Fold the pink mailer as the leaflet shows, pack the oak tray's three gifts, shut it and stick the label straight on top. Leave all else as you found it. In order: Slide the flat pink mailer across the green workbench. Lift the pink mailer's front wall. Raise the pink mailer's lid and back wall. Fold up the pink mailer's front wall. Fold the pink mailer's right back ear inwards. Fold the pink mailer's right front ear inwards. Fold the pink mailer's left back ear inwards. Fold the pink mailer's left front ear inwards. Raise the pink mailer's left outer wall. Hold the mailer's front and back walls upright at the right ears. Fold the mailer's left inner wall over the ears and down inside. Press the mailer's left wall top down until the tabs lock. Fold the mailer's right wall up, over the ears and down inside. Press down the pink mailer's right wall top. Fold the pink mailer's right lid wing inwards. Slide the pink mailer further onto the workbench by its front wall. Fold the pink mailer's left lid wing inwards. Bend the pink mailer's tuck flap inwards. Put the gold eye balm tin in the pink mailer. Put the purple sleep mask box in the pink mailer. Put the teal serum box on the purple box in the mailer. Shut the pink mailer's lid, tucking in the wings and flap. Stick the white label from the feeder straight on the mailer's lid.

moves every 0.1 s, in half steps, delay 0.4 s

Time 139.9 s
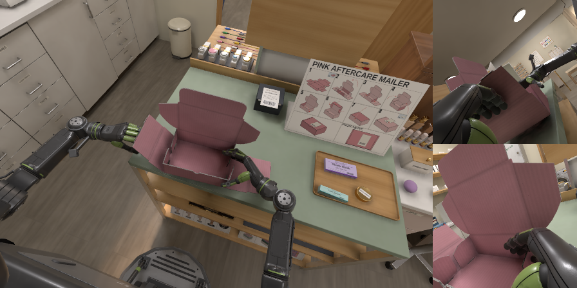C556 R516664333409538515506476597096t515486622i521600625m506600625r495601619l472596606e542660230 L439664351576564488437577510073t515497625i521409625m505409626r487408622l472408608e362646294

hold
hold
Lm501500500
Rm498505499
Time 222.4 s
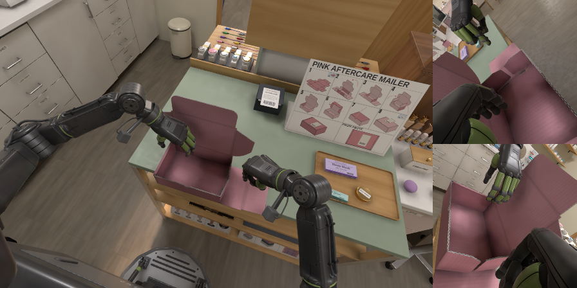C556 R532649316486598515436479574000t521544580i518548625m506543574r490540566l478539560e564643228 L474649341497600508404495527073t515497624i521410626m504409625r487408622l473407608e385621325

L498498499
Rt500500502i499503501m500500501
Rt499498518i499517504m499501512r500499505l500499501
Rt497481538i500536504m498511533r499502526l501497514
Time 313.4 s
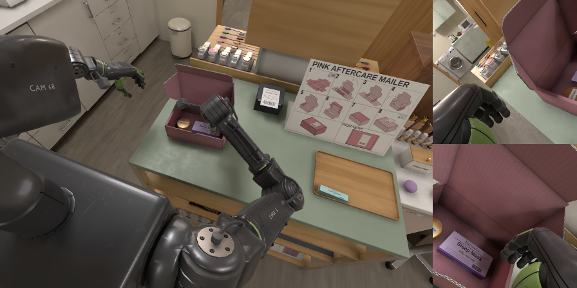C556 R513650367500600501524500597046t515517624i521578625m504580625r487581621l472583609e559633290 L433636395512599513435517426042t515481624i521424625m504425625r487425622l473422610e351627341

R616512443498506499500
R614512439498506499500e539440392
R613512441501506498500
R613512441501506498500
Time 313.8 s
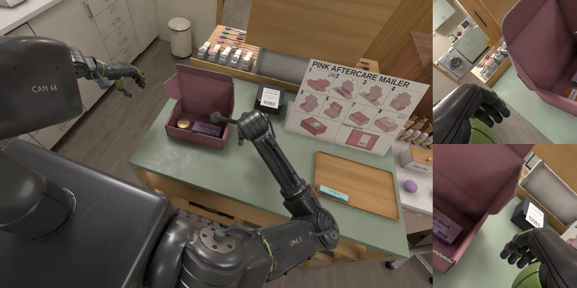C556 R538651356500600500525500597051t515514624i521580625m504580625r487581621l472583609e572628267 L433636395512599513435517426042t515481624i521424625m504425625r487425622l473422610e351627341

R613512441500506500500
R613512441500506500500
R612512443500506500500
R612512443500506500500
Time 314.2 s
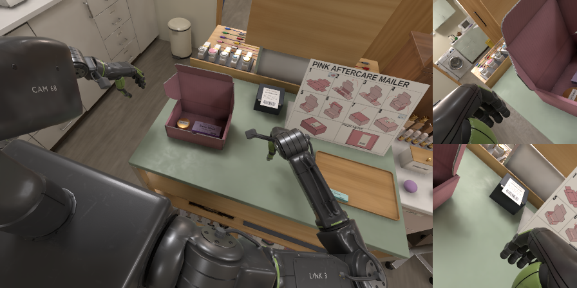C556 R562655343500600500530500595052t515513624i521580625m504580625r487581621l472583609e578613244 L434636395512599513435517426042t515481624i521424625m504425625r487425622l473422610e351627341

R612512443500506500500
R613512441500506500500
R613512441501508498500
R606512444501508498500
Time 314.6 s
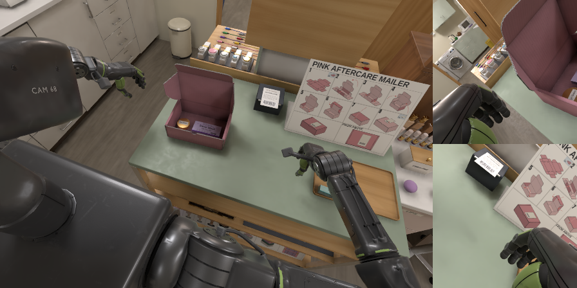C556 R587658331500600500534500594052t515513624i521580625m504580625r487581621l472583609e579595232 L434636394511599513435517426042t515481624i521424625m504425625r487425622l473422610e351627341

R565506465
R520498487
hold
R496496500
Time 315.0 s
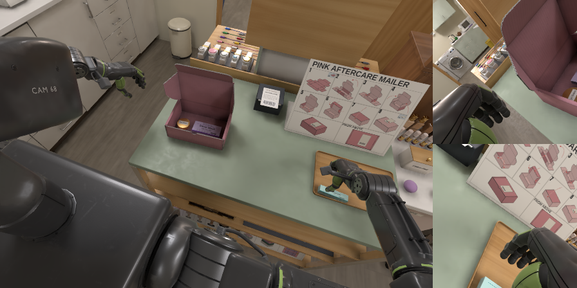C556 R612661318500600500539500592052t515513624i521580625m504580625r487581621l472583609e579586229 L434636395511599513435517426042t515481624i521424625m504425625r487425622l473422610e351627341

hold
R498502499t500505500i500495500m500495500r500495500l500496500
R496526502i500498500m500499500l500495500
R496550507500502500500i500496500m500496500l500497500
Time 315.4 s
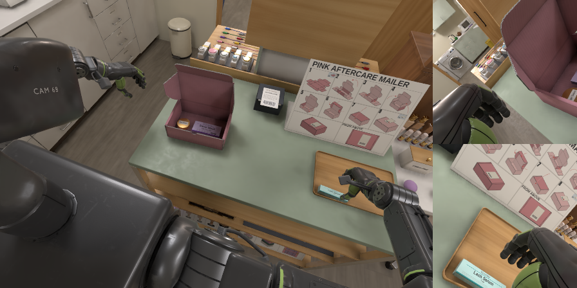C556 R617662316500600500540500592052t515513624i521580625m504580625r487581621l472583609e578586229 L434636395511599513435517426042t515481624i521424625m504425625r487425622l473422610e351627341

R496556510t500504500m500498500l500498500
R501546510t500501500
R504532509t500505500i500497500m500499500
R503520511t500499500i499500500
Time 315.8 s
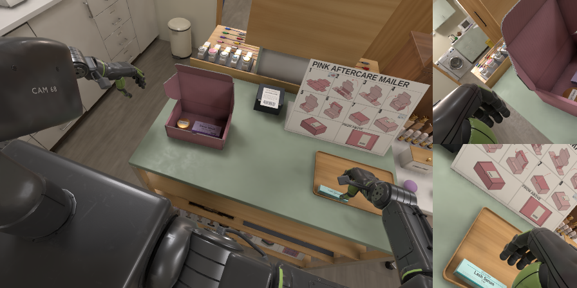C556 R617666316500600500540500592045t515517624i521577625m504578625r487577621l472579609e579591230 L434636394511599513435517426042t515481624i521424625m504425625r487425622l473422610e351627341

R503512514i500501500
R503508514i500501500
hold
R499508502t500503500
